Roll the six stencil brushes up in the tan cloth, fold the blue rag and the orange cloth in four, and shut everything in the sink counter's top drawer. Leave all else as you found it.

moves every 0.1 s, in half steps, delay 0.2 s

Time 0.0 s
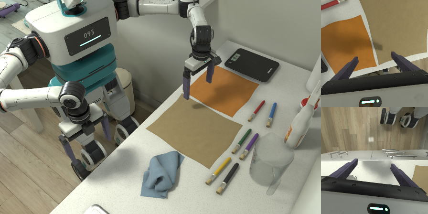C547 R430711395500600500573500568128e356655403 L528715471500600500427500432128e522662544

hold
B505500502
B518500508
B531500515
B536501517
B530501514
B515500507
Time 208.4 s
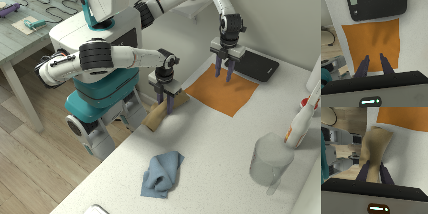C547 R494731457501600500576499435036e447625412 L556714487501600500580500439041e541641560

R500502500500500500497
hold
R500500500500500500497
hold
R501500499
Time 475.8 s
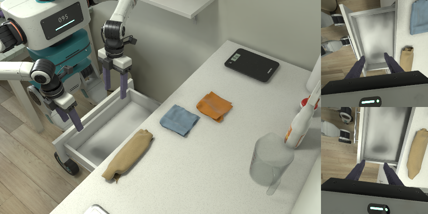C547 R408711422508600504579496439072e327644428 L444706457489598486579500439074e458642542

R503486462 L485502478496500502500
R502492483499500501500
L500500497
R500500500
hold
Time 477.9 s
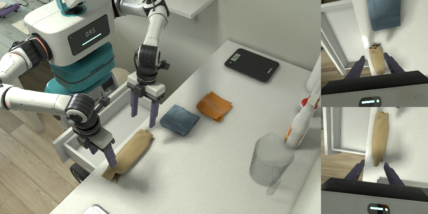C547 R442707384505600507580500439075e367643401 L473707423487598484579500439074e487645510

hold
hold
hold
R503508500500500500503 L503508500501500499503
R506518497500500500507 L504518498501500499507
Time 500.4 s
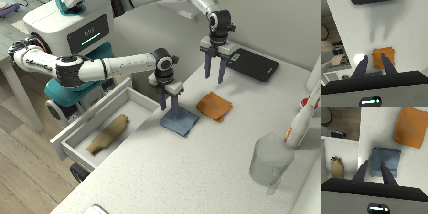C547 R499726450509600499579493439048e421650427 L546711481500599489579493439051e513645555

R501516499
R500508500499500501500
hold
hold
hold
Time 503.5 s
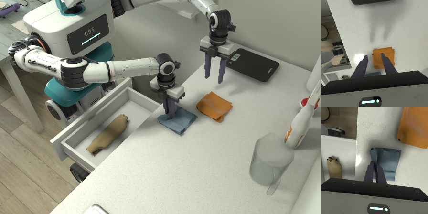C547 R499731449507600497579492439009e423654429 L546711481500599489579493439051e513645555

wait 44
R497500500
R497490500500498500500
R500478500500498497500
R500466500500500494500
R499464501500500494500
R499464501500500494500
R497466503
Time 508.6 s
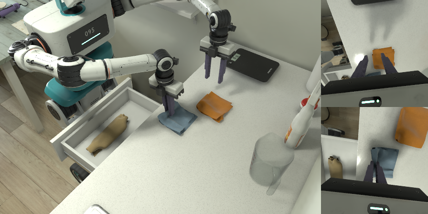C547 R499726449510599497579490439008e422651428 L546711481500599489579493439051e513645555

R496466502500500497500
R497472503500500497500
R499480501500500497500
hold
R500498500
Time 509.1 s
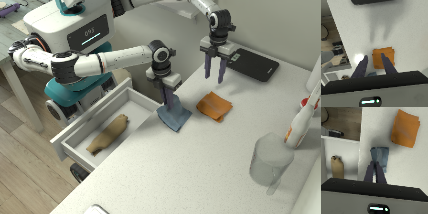C547 R498717450514599496578487439008e419646426 L546711481500599489579493439051e513645555

hold
hold
R493492505499494501500
R486482509499486501500
R479470514500480500500
R475466518500476500500
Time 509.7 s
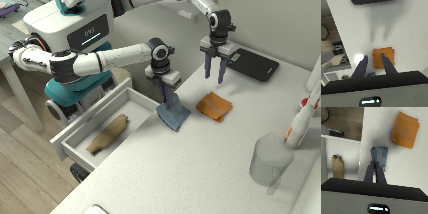C547 R497715450514599496580487442008e418645426 L546711481500599489579493439051e513645555

R475470521499474501500
R477480519499472501500
R481488518500472500500
R482496513500474500500
R482500513499474501500
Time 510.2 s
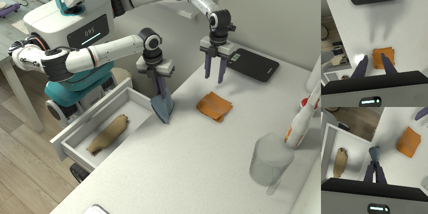C547 R491708455514599499592486464008e414641423 L546711481500599489579493439051e513645555

R482500516499472501500
R482500516500474500500
R482500513500474500500
R482500513500472500500
R482500516499472499500
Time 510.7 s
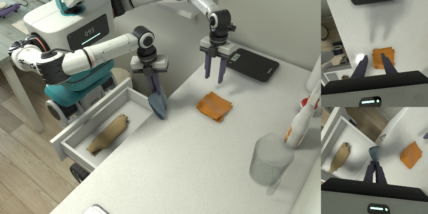C547 R486708459514599502598486488008e411641421 L546711481500599489579493439051e513645555

R482502516499474499500
R484502515499474501500e493496496
R484502515499474501500
R484504515499474499500
R483508512499474499500
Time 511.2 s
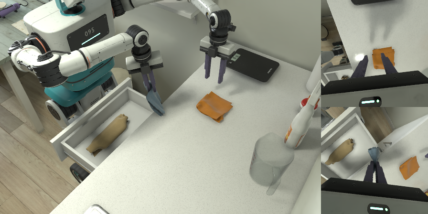C547 R481708463514599504598485515008e409641419 L546711481500599489579493439051e513645555

R486512509500472500500
R488514510501472499500
R486516512500474497500
R486514512499474499500
R488514510499474499500
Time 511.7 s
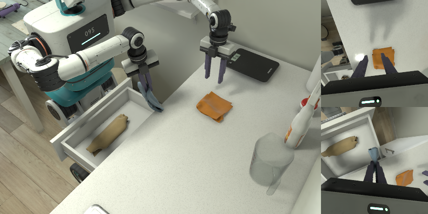C547 R477711467514599507590484540008e408644416 L546711481500599489579493439051e513645555

R488516510500474497500
R486516512500472497500
R488518510500474497500
R489522509500474497500
R490532507500474497500
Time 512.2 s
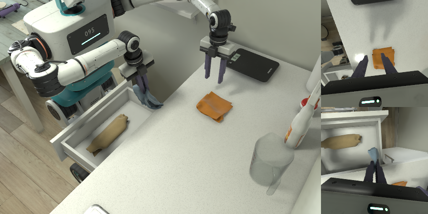C547 R473715470515598510576482562008e406647414 L546711481500599489579493439051e513645555

R492540506501476499500
R493536505503482497500
R496526504503486497500
R499514501
hold
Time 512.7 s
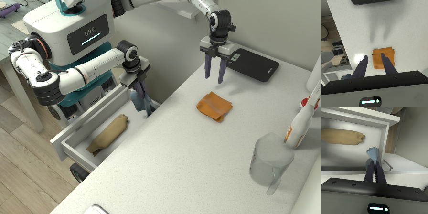C547 R471724472515598514561479576008e405653412 L546711481500599489579493439051e513645555

hold
hold
hold
hold
hold
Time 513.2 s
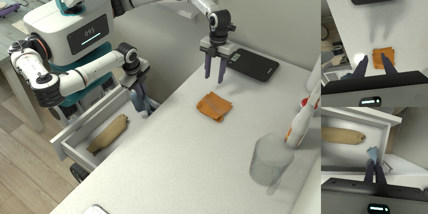C547 R471725472515598515560479578008e405655411 L546711481500599489579493439051e513645555

hold
hold
hold
hold
hold
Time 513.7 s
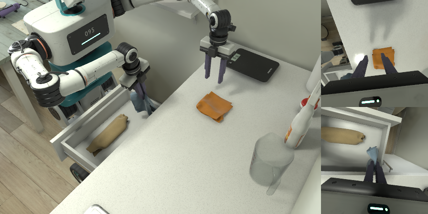C547 R471725472515598515560479578008e405655411 L546711481500599489579493439051e513645555

hold
hold
hold
hold
hold
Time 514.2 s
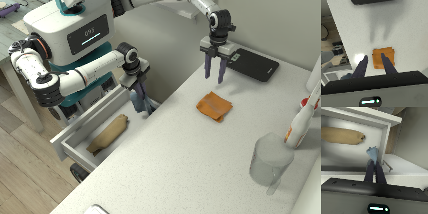C547 R471725472515598515560479578008e405655411 L546711481500599489579493439051e513645555

hold
hold
hold
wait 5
R501508501
R503516503500498497500
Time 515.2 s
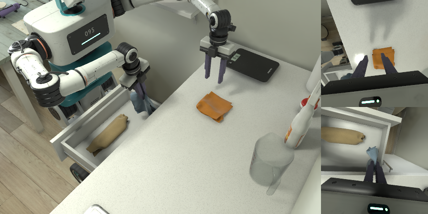C547 R471725472515598515560479578008e405655411 L546711481500599489579493439051e513645555

R506524505501498496500e501510499
R509530505503498494500e501514499
R509534508504498496500e501516499
R509534508504498496500e500520497
R506532505503498494500 L500498500
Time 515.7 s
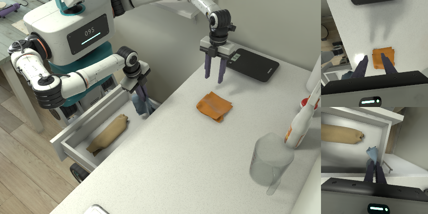C547 R472730473517597516558477578008e406657411 L546711481500599489579493439051e513645555

R503532503503496494500
R501532499504496493500
R500532494505498491500
R498530490505498491500
R495528487504498493500
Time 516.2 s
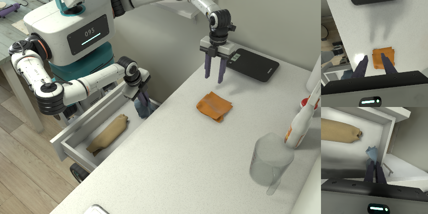C547 R474739474522596520554471579008e405663410 L546711481500599489579493439051e513645555

R492526485505498494500
R489524482504500496500
R489524479504500496500
R489524479504500496500
R489522479504500496500
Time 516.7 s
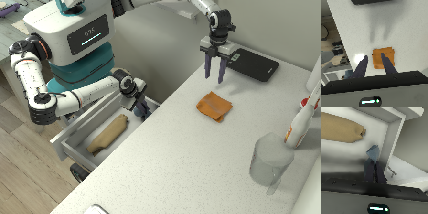C547 R472747470528593525551464578008e398669405 L546711481500599489579493439051e513646556

R486522479504500496500
R488522478504502496500
R488520478504502496500
R488520478503500497500
R488520478501500496500
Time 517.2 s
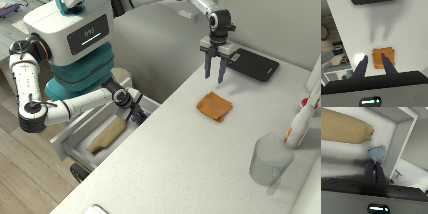C547 R469753464532590528550459576008e389674402 L546711481500599489579493439051e513646556

R486522476501502496500
R486520476503502497500
R486518476503500497500
R485518475503500497500
R486518474504500496500
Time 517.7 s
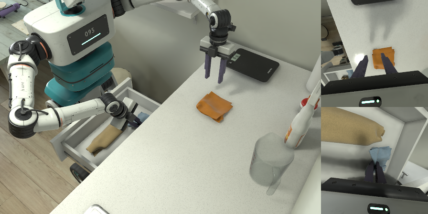C547 R465759458535589530549455575008e380678399 L546711481500599489579493439051e513646556

R486516474
R488512481504500498500
R492508488
R495504493
Re503492500
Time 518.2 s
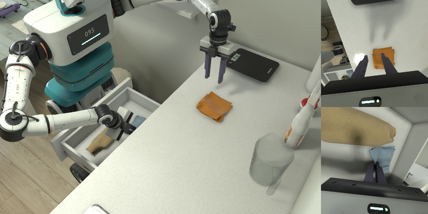C547 R461764451538586533547451573008e372680398 L546711481500599489579493439051e513646556

R500500500
hold
R500500500500500500508
R498498496
R494496492500500500522
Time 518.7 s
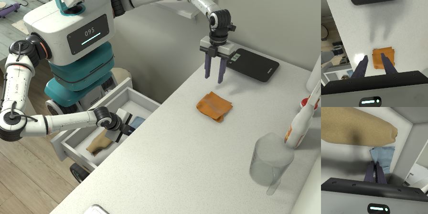C547 R461764451538586534547451573008e371679398 L546711481500599489579493439051e513645556

R491492489
R490488488
R485482484
R482476481
R479468478
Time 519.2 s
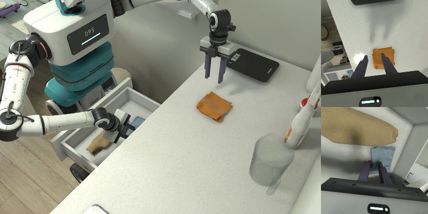C547 R459762448538586534547451573030e368678398 L546711481500599489579493439051e513645556

R475458477
R471448476500504503500
R469446477500506506500
R481466485500504503500
hold
